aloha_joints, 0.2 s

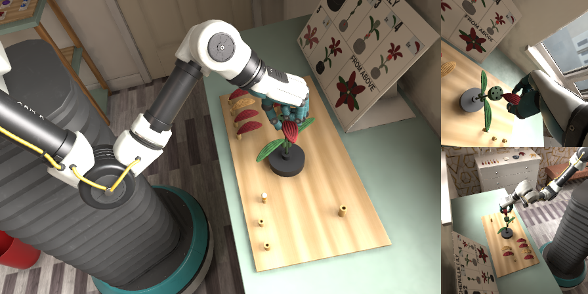R joints 13 21 110 -8 -93 27, 457 -410 215, -6 -19 -98, 85 -53 5, 12, tips 14 28 124, 15 66 125, 6 44 70, -10 40 62, -22 40 56. Torso joints 448. Base. Camera 183 -711 712, 22 55 -80, 81 -56 -16
[0.222, 0.364, 1.911, -0.141, -1.619, 0.465, 0.13, 0.014, 0.028, 0.124, 0.015, 0.066, 0.125, 0.006, 0.044, 0.070, -0.010, 0.040, 0.062, -0.022, 0.040, 0.056, 0.448, 0.000, 0.000, 0.000]

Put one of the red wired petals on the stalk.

[0.212, 0.363, 1.906, -0.145, -1.602, 0.472, 0.09, 0.015, 0.029, 0.124, 0.015, 0.063, 0.125, 0.006, 0.044, 0.071, -0.010, 0.040, 0.062, -0.021, 0.040, 0.057, 0.448, 0.000, 0.000, 0.000]
